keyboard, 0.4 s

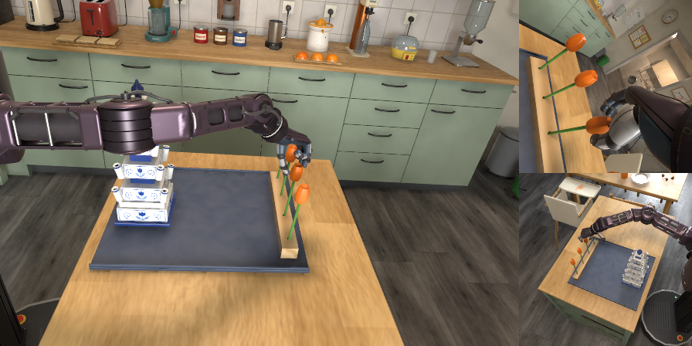R 130 477 786, 26 96 -13, 77 -12 63, 40, tips 12 13 104, 20 65 105, 6 65 105, -8 34 56, -18 33 50. Base. Camera 1534, 5 54 84, 100 -9 0

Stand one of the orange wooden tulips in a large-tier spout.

> d3 f9 s1 x9 thumb 0 2 0 index 0 -1 0 middle 0 -1 0 ring 0 0 -1 little 1 0 0
